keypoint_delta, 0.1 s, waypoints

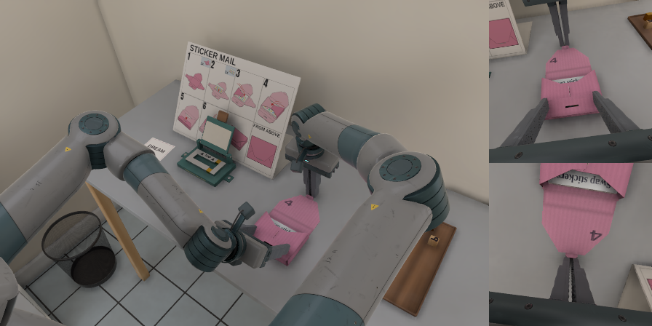R 109 827 710, 5 100 7, -79 0 61, 6. L -19 805 545, 42 73 54, 79 0 -61, 88. Camera 845, -7 70 71, 100 10 0

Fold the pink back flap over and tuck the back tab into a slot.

R495501493503500497496500502 L502504502494502499501502494
